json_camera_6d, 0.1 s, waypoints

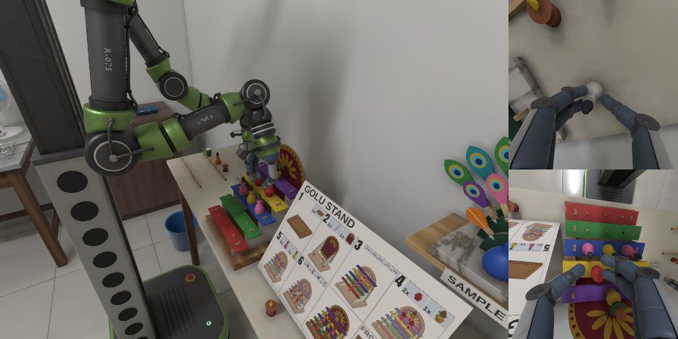R 18 31 771, -10 78 61, -61 -53 58, 23, tips 0 -20 146, 12 19 146, -12 20 147. L -32 -64 1340, 1 93 36, 3 -36 93, 18, tips 0 19 145, 12 -16 147, -12 -17 147. Base. Camera 666, -1 -86 -51
{"right": {"position": [0.018, 0.031, 0.771], "rotation": [-0.785, 0.317, -0.533, -0.612, -0.534, 0.584], "gripper": 0.023, "thumb": [0.000, -0.020, 0.146], "index": [0.012, 0.019, 0.146], "middle": [-0.012, 0.020, 0.147]}, "left": {"position": [-0.032, -0.064, 1.340], "rotation": [-1.000, -0.005, 0.030, 0.030, -0.361, 0.932], "gripper": 0.018, "thumb": [0.000, 0.019, 0.145], "index": [0.012, -0.016, 0.147], "middle": [-0.012, -0.017, 0.147]}, "base": [0.000, 0.000, 0.000]}

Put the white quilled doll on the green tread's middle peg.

{"right": {"position": [0.018, 0.030, 0.770], "rotation": [-0.785, 0.318, -0.532, -0.612, -0.534, 0.584], "gripper": 0.023, "thumb": [0.000, -0.020, 0.146], "index": [0.012, 0.019, 0.146], "middle": [-0.012, 0.020, 0.146]}, "left": {"position": [-0.032, -0.064, 1.340], "rotation": [-1.000, -0.004, 0.029, 0.028, -0.364, 0.931], "gripper": 0.006, "thumb": [0.000, 0.012, 0.146], "index": [0.012, -0.008, 0.147], "middle": [-0.012, -0.011, 0.147]}, "base": [0.000, 0.000, 0.000]}
